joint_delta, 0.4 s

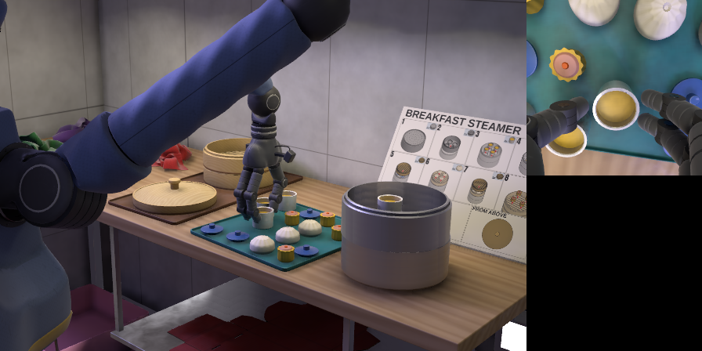R joints -21 130 21 125 -64 27 -16, 579 -435 868, -1 0 -100, -95 30 1, 59, tips 0 -41 176, 15 40 178, -15 40 178. Torso joints 435. Base. Camera -1017 -1061 1455, 89 35 -28, 37 -93 0

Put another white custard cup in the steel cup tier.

R500498499501501497499499t500502500i500498500m500498500
